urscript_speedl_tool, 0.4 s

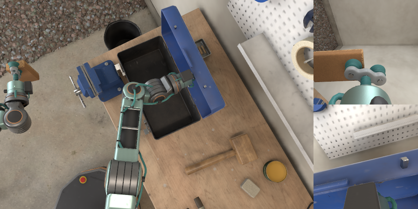R 179 829 261, 91 5 41, 41 -1 -91, 0. L -466 820 264, -22 18 96, 25 -94 23, 0. Camera 1124, 1 99 17, 100 -2 0

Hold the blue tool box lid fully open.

speedl(in_tool([-0.032, 0.003, 0.091, -0.02, -0.43, 0.00]), a=5) # right
rq_move(255) # right
speedl(in_tool([-0.005, 0.002, 0.001, -0.01, -0.02, 0.01]), a=5) # left
rq_move(255) # left
